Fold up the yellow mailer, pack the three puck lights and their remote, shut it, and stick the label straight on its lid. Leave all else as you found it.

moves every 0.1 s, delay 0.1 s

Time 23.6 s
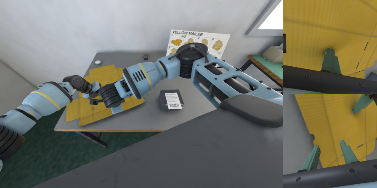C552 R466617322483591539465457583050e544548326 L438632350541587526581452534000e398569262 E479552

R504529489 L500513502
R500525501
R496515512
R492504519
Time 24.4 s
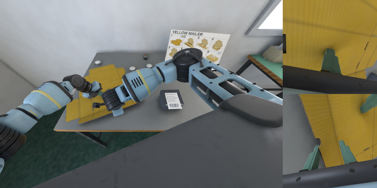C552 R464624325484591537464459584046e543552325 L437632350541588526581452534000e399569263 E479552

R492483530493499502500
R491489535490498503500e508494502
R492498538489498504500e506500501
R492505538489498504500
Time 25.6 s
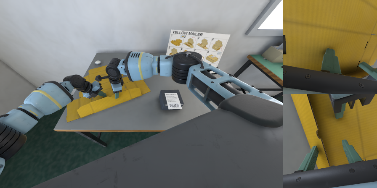C552 R459622347479598505462487592060e542554325 L438632351541587526581452533000e399569262 E479552

R511500476493500497500e509498503
R512505473492500497473e509500503
R512508474494499497500
R510506478497499498474 L501512497
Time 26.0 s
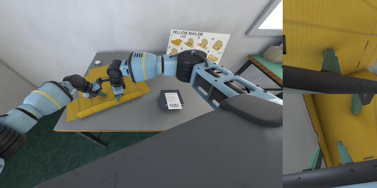C552 R463621337483598496462497592030e546553326 L438632351541587526581452533000e399569262 E479552

R506504487498500499500 L500504497
R502502496499500500486 L498493496
L492478492
L485467491
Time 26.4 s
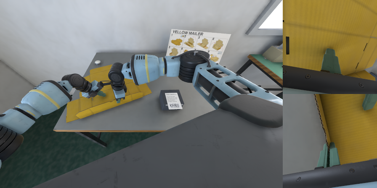C552 R466622331484598494461499592003e549553325 L437629349541588525581453534000e398568261 E479552

R501501499 L489475494
L497492497
hold
hold
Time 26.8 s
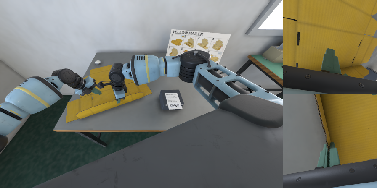C552 R466622331484598494461499592003e549554326 L434621347541588525581453534000e393564259 E479552

L499501500
hold
R501501496 L500490495499500502500e495490499
R504501490 L501470486496500505500e489477497
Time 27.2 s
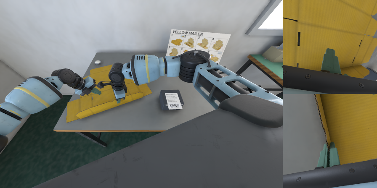C552 R466622331484598494461499592003e549554326 L434621347540588525582453534000e393564259 E479552

R507501483 L501458473494501509500e483470493
R510501479 L503461458493501510500e479472486
R510501477 L504469447493501511500e477476481
R509501477 L504476441493501511500e478479479
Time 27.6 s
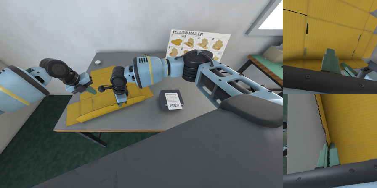C552 R469623324483598495461499592003e552553326 L434605333529594517587467536000e386554255 E479552

R508501480 L504486437492501511500e481484479
R508501482 L504492435492500511500e484487480
R506501487 L505502435492501511500e487493482
L504514436492501511500e490500485
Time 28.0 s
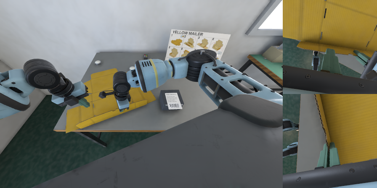C552 R472623316484598494461499592003e556553327 L436600303510599506592488538000e376546245 E479552

L503526445493501509500e493507488
L502538457495500505500e495515489
L501544473497500502500e497520491
L499545487e500522495
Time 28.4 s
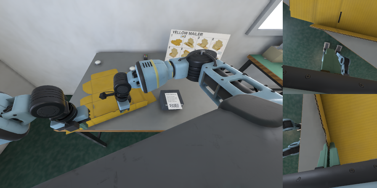C552 R472623315484598494461499592003e556553327 L437612285502600500592499538000e374549241 E479552

L490537500e499517494
L475525510e496508489
L467513517
L470506521
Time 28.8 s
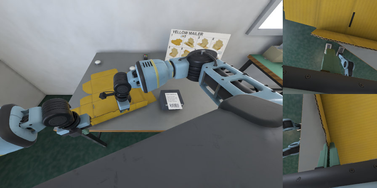C552 R473623315484598494461499592003e556553327 L430625286501600499593499538000e373555237 E479552

L478502525
L486499529
L494499531
L503499531
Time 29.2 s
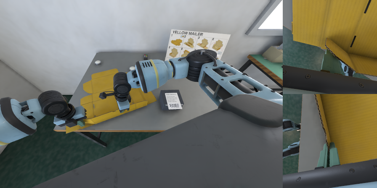C552 R472623316484598494462499592003e556553327 L422626297502600499593499538000e373555238 E479552

L512500529e516499526
L519500526
L524500519
L526500513
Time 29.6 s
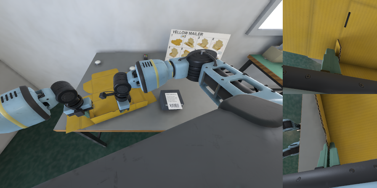C552 R472623315484598494462499592003e556553327 L427626309502600499593499538000e380555248 E479552

L527500505
L527500497
L524500490
L517500486
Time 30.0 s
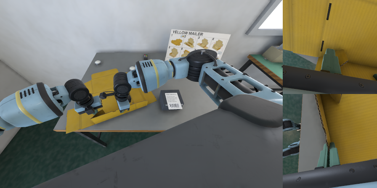C552 R473623315484598494461499592003e556553327 L439626310501600499593499538000e386557255 E479552

L507499494
L497495509
R499499500500500500517 L490490522500500499500e504491506
R499495500 L486486527
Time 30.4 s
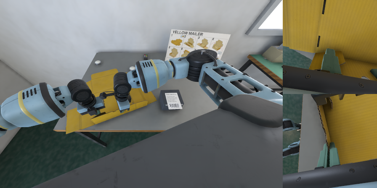C552 R472623315484598494461499592011e556553327 L440624312502600499593499538000e387556256 E479552

R500484500500500500517 L483483528501500499510
R500469500 L481482527501500498508
R500465510499508499513 L477483526501500498534
R500475527497522497500 L474485525
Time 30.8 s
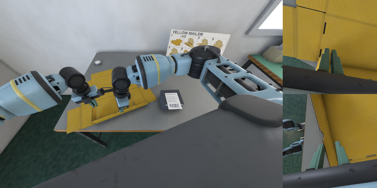C552 R472614316484598494462499593034e556550327 L433617322504600500593496538006e388553258 E479552

R502487540496533497513e501490501 L471488523501500499540
R505495546496538497500 L469492520501500499536
R509500548497539496513 L468495516501500499540
R511504547497538496500 L469498513500500499529
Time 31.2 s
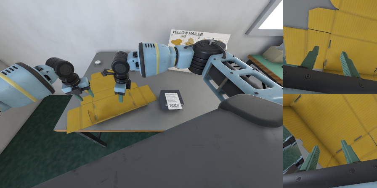C552 R474608333486599496511505599060e557545327 L420613332506600501592494538061e389551259 E479552

R511505547497538496514 L472501511500500499531
R513507547496538496500e495501500 L475503508
R513507545496537497512e492500500 L482503505501500500500e499498500
R512507542497535497500 L491501502
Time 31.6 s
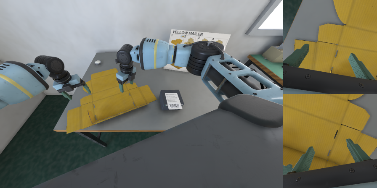C552 R480611355490600497568508572092e556546327 L408613336507600501592493538100e390551260 E479552

R510506537498531497508 L498499501
R510507532498527497500
R507505522499519498500
R503502510
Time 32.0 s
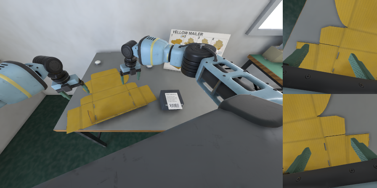C552 R484613368493600497591507542100e551548327 L408613336507600502592493538100e389550260 E479552

hold
R500500500500500500500
hold
hold
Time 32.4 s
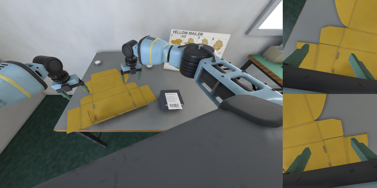C552 R485614370494600497592507538100e550548326 L408613336507600502592493538100e389550260 E479552

R498510504 L501510505
R496519508 L503520509
R495526509500499499500 L503527510500499500500
R496526508 L502527508
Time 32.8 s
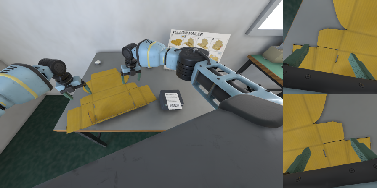C552 R484619372494600497592507538100e547551326 L409619339507600502592493538100e392553262 E479552

R498528504501499500500 L501527505
R499526503 L501527503501500501500
R499522502 L501523502
R498517500 L502517502
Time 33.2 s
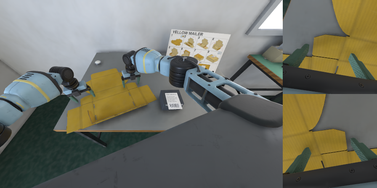C552 R483630374494600498592506540100e540558323 L409630341507600502592493538100e397559264 E479552

R492509497 L507509504500499500500
R486507494 L514505506
R486504493 L514502506
R489501495 L509499504
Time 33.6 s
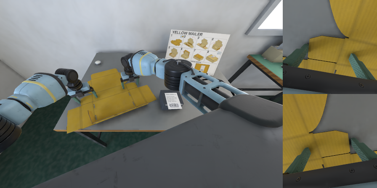C552 R481633374497600499592503539103e535560321 L411633342504600502592495539102e400561266 E479552

R491497495 L506495503
R491492495498499505500e505493503 L507490503502501496500e495493499
R491484496497499506500 L509483503503501494500
R490479495497499508500 L511479504504501493500
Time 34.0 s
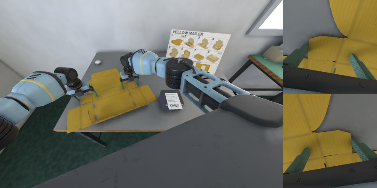C552 R481631373495600498592505539103e536558321 L411630342506600502592494539102e400560266 E479552

R487476493496499510500 L513476505504501490500
R486475492495500512500 L515475506505501488500
R484476492495500514500 L516477506508500487500
R486481493497500516500 L513481505510500488500
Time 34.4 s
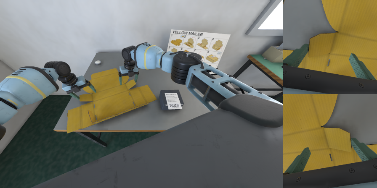C552 R478620372484599495591517539102e542554324 L414620344517598508590482539102e396556264 E479552

R499487499500501518500 L501488500513499488500
R513495506502503519500 L487495494515497489500
R519507509502504516500 L479508491513496491500
R517517507502503513500e534516497 L482517492511497493500e482514472
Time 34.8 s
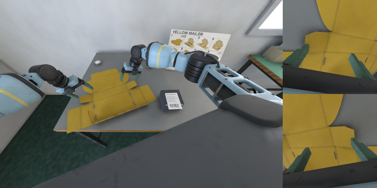C552 R481617373459591497584539537100e562557326 L410617342531591528584460536100e383560250 E479552

R508524503501502509500e518515496 L493524496507498495500e492514484
R499521500501502505494 L502521501504499497494e500512495
R489513496 L511513506e505508503
R483503493500500501486 L516503508501500499486e507502508
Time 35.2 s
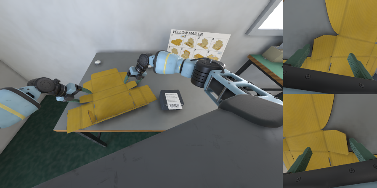C552 R482625374451587500582546535094e566561325 L410625341535587535581453535094e381564246 E479552

R482494492498499500500 L518495507499501499500
R479489489496498499484 L521489508497502498485
R483487492495497498500 L518486508495502498500
R483485492495496497487 L517484508495503498487
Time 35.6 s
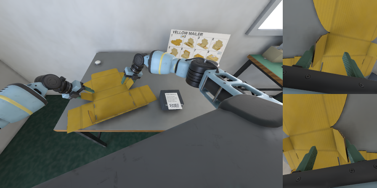C552 R474622370452588496581546535066e561561325 L417622345537587532581453535067e384564250 E479552

R481488492495497496500 L519489508494504499500
R477496489495497496491 L523496509493504499491
R476506489495497496500 L525506510493503499500
R478513490496497496500 L523513510494502500500
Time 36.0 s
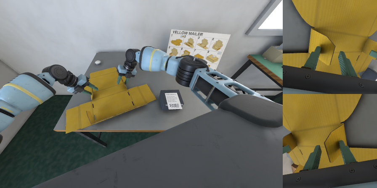C552 R466619367457589487582545536045e549559325 L426619348540589522582455535045e392562259 E479552

R482517491498498496500 L518517508496502501500
R487518493 L513518505498501502500
R492515496501500498500 L508515504499500502500
R496510498501500497510 L505510502499500502510
